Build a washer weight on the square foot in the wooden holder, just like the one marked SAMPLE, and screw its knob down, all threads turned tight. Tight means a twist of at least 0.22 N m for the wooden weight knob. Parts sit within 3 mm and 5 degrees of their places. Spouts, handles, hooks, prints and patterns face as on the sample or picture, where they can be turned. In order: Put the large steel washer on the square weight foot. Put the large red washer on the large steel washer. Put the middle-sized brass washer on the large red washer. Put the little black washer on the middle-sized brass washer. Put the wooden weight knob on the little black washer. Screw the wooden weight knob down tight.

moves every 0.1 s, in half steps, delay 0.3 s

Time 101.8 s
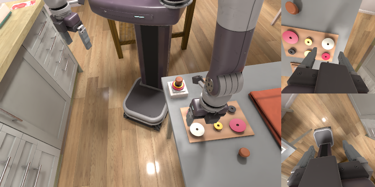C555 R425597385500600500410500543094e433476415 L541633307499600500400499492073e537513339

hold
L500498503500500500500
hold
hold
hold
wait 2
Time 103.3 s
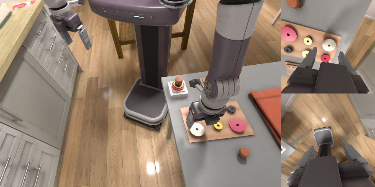C555 R425597385500600500410500543094e433476415 L542636307500600500401500483073e538516338

L496538498
L497530500
L499518501
L500510503
hold
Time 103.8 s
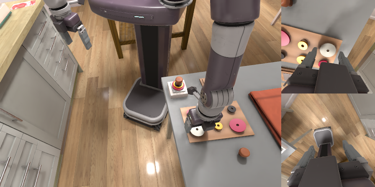C555 R425597385500600500410500543094e433476415 L541645305500600500401500483073e538524335

hold
hold
L500498500499498499460
L500498500499498499460
L499498501500500500460
L500496503500500500490
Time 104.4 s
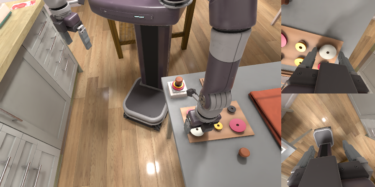C555 R425597385500600500410500543094e433476415 L541648306500600500401500483073e538527334

L500490503500500500490
L500478503500500500490
L504458510
L513436526
L526436550
